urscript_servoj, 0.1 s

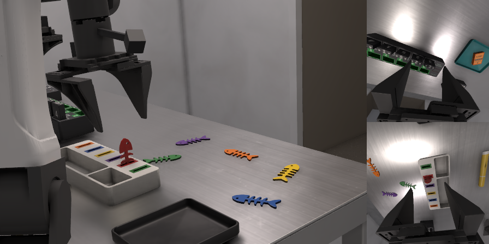R joints 38 13 95 74 92 -46, 316 -150 102, 0 -5 -100, -99 12 -1, 75. L joints 1 25 74 82 92 2, 397 297 122, -1 4 -100, -2 100 4, 75. Camera -116 -683 292, 70 66 -29, 67 -74 -8
servoj([0.6555, 0.2296, 1.6519, 1.2877, 1.6069, -0.7982]) # right
rq_move(0) # right
servoj([0.0221, 0.4379, 1.2877, 1.4258, 1.6056, 0.0384]) # left
rq_move(0) # left

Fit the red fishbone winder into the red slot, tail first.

servoj([0.6554, 0.2256, 1.5794, 1.3654, 1.6069, -0.7982]) # right
